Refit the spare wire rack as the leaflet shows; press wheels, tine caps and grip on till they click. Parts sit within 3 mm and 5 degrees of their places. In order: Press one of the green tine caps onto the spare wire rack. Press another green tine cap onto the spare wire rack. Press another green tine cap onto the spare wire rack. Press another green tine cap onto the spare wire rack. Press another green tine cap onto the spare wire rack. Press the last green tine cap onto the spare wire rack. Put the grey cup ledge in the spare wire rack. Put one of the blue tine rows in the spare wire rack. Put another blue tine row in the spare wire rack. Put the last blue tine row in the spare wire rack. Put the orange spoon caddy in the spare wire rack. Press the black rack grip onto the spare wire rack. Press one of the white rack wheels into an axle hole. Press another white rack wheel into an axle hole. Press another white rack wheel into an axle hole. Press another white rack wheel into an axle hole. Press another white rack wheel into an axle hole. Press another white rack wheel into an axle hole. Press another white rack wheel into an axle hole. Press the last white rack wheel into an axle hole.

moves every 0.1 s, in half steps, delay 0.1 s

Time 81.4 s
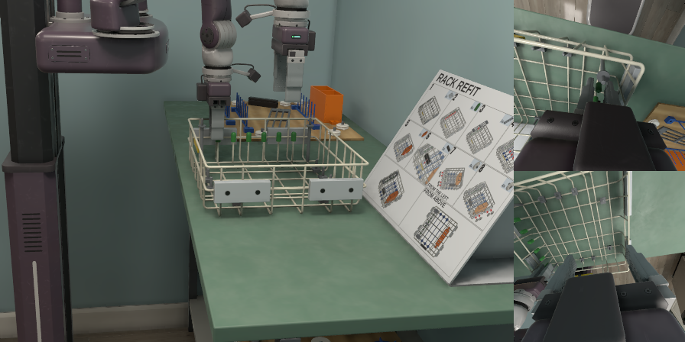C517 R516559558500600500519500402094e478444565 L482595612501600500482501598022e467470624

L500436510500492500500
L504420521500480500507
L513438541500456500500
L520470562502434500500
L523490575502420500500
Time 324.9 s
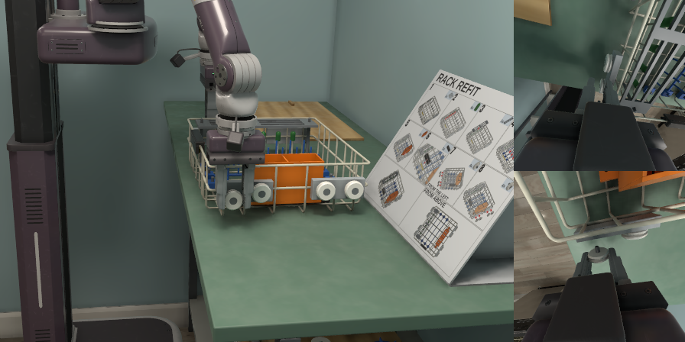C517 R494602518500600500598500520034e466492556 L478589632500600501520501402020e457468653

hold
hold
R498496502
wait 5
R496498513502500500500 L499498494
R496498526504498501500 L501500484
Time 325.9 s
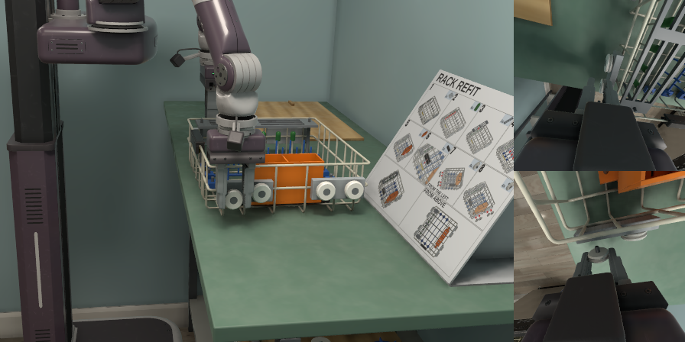C517 R494601518500600500598500520034e466492556 L478589632500600501520501402020e457468653

R496496526 L500500486
R495496519 L501498492
R495496517
R494498521 L498498498
R494500525 L499498494
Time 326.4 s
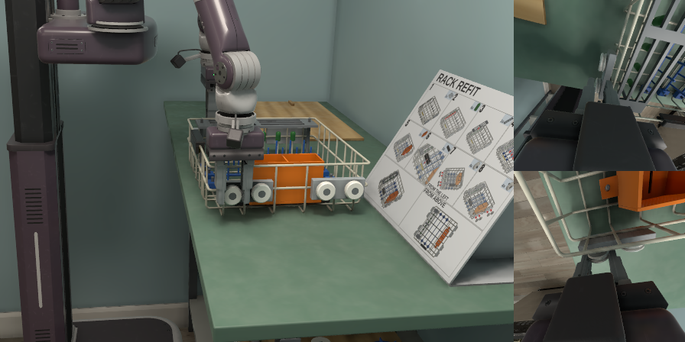C517 R493601523500600501598500521034e466490558 L478589629500600501520501402020e456469652

R494496525 L499498492
L500498490
R495498519 L500498490496502497500
hold
L499498492
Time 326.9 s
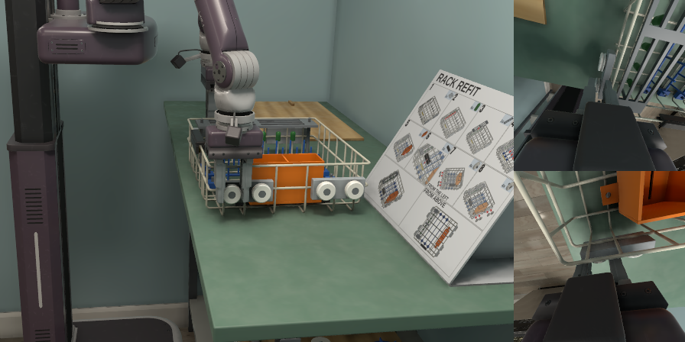C517 R493601525500600499598500521034e466488560 L478589629500600502520502402017e456470652

R494498511 L499498496496500499500
R495498505 L498498500
R496496499 L497498504
R499496494 L497498508
R499496492
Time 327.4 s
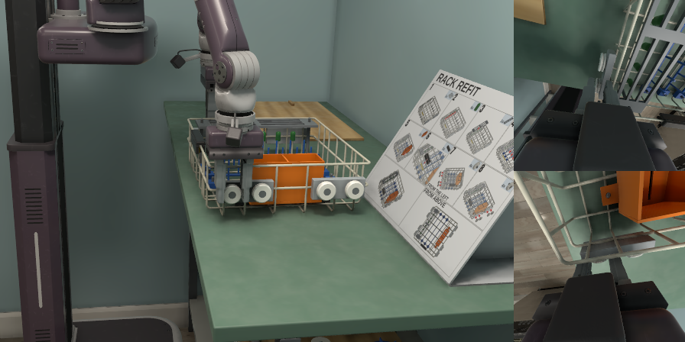C517 R493601525500600501598500521034e466489559 L478589629500600501520500402020e456469652

hold
hold
hold
hold
hold
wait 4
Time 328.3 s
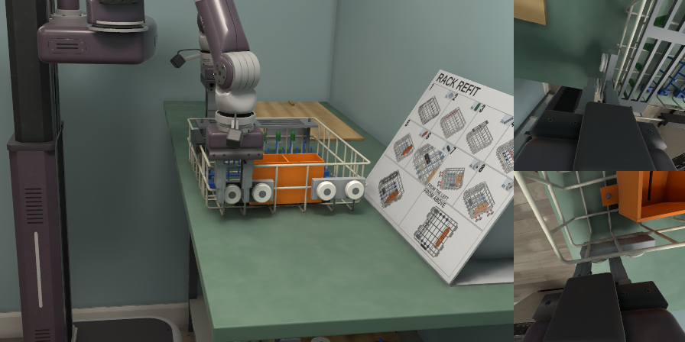C517 R493601525499600502598500521034e466490558 L478589630500600500520500402020e456469653

R499496492498500500510
R499496492498500500509
hold
L498498502
hold
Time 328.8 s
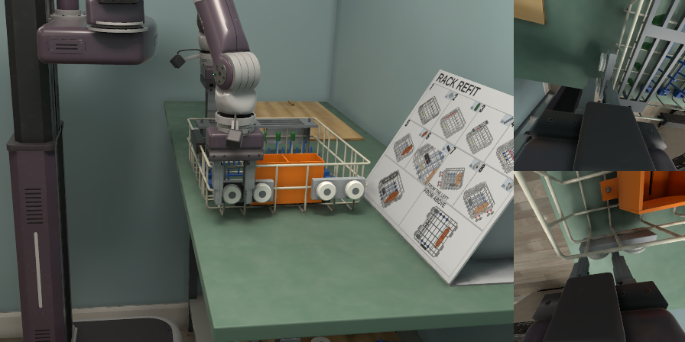C517 R493601523499600502598500521043e466490558 L478589629500600500520500402020e456469652

hold
hold
hold
R499496494 L497496508
R500488486 L498486514
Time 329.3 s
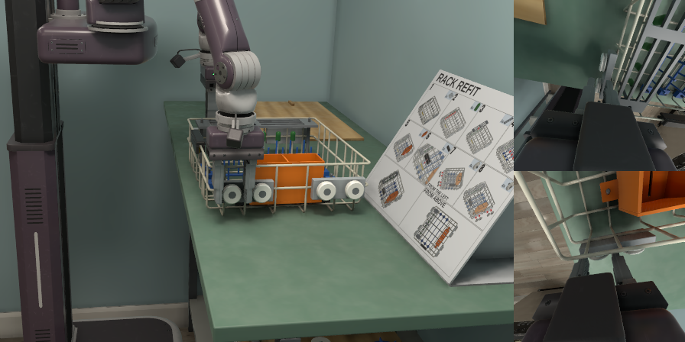C517 R493601524499600502598500521043e466490558 L478589630500600500520500402020e456469653

R500460476 L508452522
R501428470498500500500 L522422528
R503396472496500499500 L536416539
R501380480 L541428544
R500396490 L527456531
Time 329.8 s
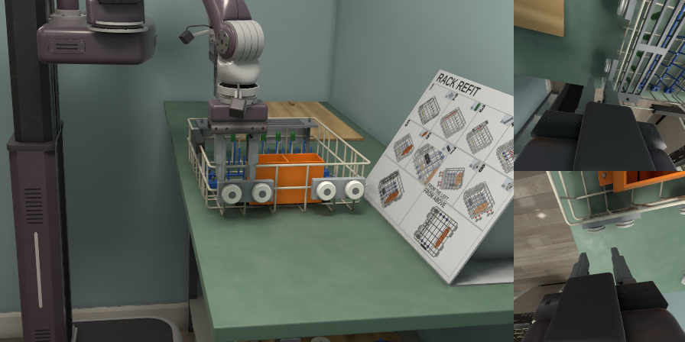C517 R495585516500600500598500521043e464482558 L484574637501600500520499402020e455459661

R498426498 L510484512
R498462500
L500498500
hold
R497496504
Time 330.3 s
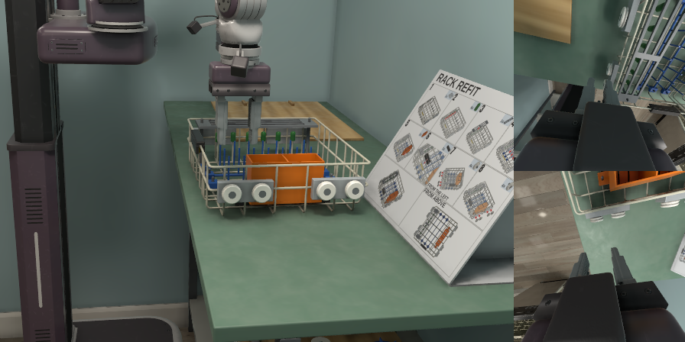C517 R495572515500600500598500521043e462473561 L487570639500600500520500402020e455456665

hold
hold
hold
hold
hold
R498498502
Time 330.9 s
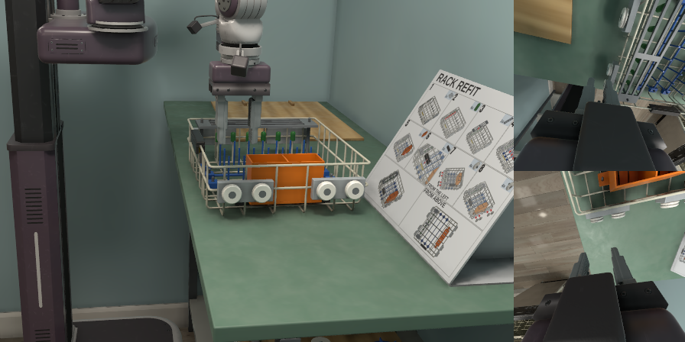C517 R495572515500600500598500521043e462473561 L487570639500600500520500402020e455456665

hold
hold
hold
hold
hold
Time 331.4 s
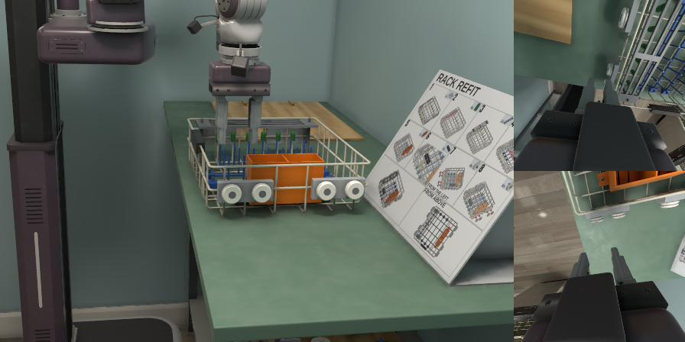C517 R495572515500600500598500521043e462473561 L487570639500600500520500402020e455456665

hold
hold
hold
hold
hold
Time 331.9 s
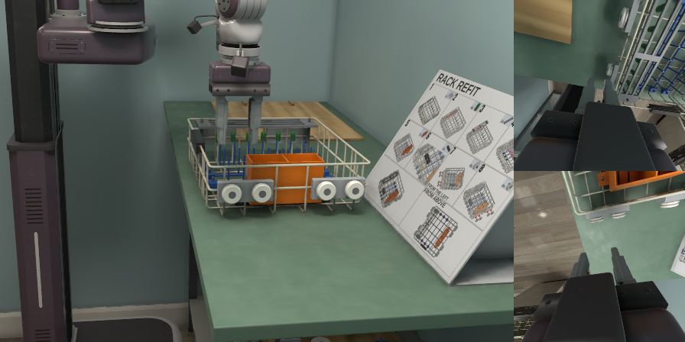C517 R495572515500600500598500521043e462473561 L487570639500600500520500402020e455456665

done
